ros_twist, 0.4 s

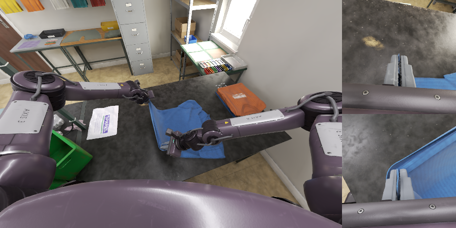R 340 60 214, 10 66 -75, 99 -14 0, 3. L 695 213 215, 70 8 -71, 30 -94 19, 3. Base. Head 4 54. Camera 131 5 800, 58 4 -81, 7 -100 0

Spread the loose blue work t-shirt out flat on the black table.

right_twist: {linear: {x: -0.039, y: 0.102, z: -0.098}, angular: {x: -0.10, y: 0.02, z: 0.05}}
right_gripper: {position: 0.000}
left_twist: {linear: {x: -0.039, y: 0.099, z: -0.102}, angular: {x: 0.05, y: 0.10, z: 0.03}}
left_gripper: {position: 0.000}
cmd_vel: {linear: {x: 0.000, y: 0.000}, angular: {z: 0.000}}
head: {pan: 0.00, tilt: 0.00}
